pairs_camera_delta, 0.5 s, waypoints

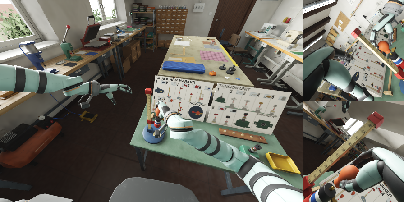R 40 54 532, -14 27 95, -24 -94 23, 36, tips 15 16 105, 16 65 105, 4 65 106. L -145 -16 507, 42 51 75, -81 58 6, 81, tips 13 10 103, 18 -89 104, 3 -89 105. Base. Camera 667, -1 -72 -70

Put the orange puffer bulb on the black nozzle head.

R: position x=-1 y=+9 z=+7 rotation rx=-2.3 ry=+1.7 rz=-1.8 grip=-14 thumb thumb_x=+0 thumb_y=+5 thumb_z=-1 index index_x=+0 index_y=-2 index_z=+0 middle middle_x=+0 middle_y=-3 middle_z=-1 | L: position x=+0 y=+0 z=+0 | base forward=+0 left=+0 turn_left=+0.0
